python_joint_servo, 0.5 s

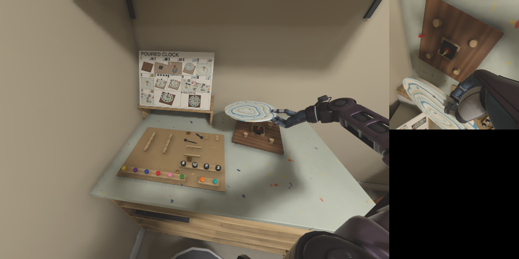R joints 79 90 -82 69 141 -62 108, 483 -504 205, 82 58 3, 3 1 -100, 0, tips 13 31 104, 17 44 105, 4 43 105, -11 43 102, -22 44 91. Torso joints 601. Base. Head -18 41. Camera 131 -29 530, 72 -23 -66, -30 -95 0
arm.servo_j([1.380, 1.575, -1.424, 1.201, 2.467, -1.076, 1.891])
arm.gripper.move(0.000)
arm.move_thumb(0.013, 0.031, 0.104)
arm.move_index(0.017, 0.044, 0.105)
arm.move_middle(0.004, 0.043, 0.105)
arm.move_ring(-0.011, 0.043, 0.102)
arm.move_little(-0.022, 0.044, 0.091)
torso.move(0.601)
base.move(0.000, 0.000, 0.000)
head.move(-0.307, 0.719)

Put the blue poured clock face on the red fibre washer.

arm.servo_j([1.214, 1.472, -1.491, 0.808, 2.705, -1.050, 1.661])
arm.move_thumb(0.017, 0.062, 0.087)
arm.move_index(0.017, 0.029, 0.097)
arm.move_middle(0.004, 0.035, 0.100)
arm.move_ring(-0.010, 0.041, 0.100)
torso.move(0.606)
head.move(-0.304, 0.719)
